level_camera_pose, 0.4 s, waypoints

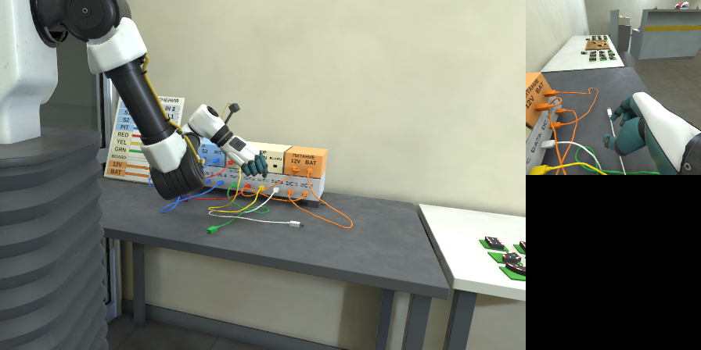R 1 245 1085, 38 82 43, 75 0 -66, 16, tips 15 25 124, 15 69 125, 6 43 74, -10 40 66, -22 39 60. Base. Camera 395, 1 23 97, 100 -6 0
R500561521538582543575500434016t500500500i500500500m500500500r500500500l500500500 B500500500

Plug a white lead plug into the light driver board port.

R520572510550580532554500416016i499500499
